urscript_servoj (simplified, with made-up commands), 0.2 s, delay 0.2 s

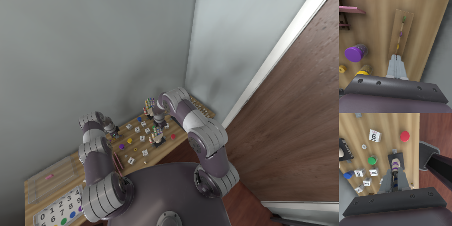R joints -25 39 34 77 0 31 -96, 449 -10 193, 0 0 -100, -86 -51 0, 16. L joints 21 88 -5 67 -1 30 -88, 513 368 47, 0 1 -100, 92 39 0, 1. Torso joints 851. Base. Camera 13 -10 939, 60 -9 -79, -15 -99 0
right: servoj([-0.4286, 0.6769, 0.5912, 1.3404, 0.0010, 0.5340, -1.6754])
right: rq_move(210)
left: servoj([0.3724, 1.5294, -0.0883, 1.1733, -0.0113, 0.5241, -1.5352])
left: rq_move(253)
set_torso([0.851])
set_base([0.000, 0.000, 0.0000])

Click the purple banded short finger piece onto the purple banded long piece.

right: servoj([-0.4294, 0.6852, 0.5896, 1.3352, 0.0037, 0.5400, -1.6749])
right: rq_move(170)
left: servoj([0.3722, 1.5273, -0.0895, 1.1738, -0.0116, 0.5277, -1.5348])
left: rq_move(255)
set_torso([0.849])
set_base([0.000, 0.000, -0.0004])
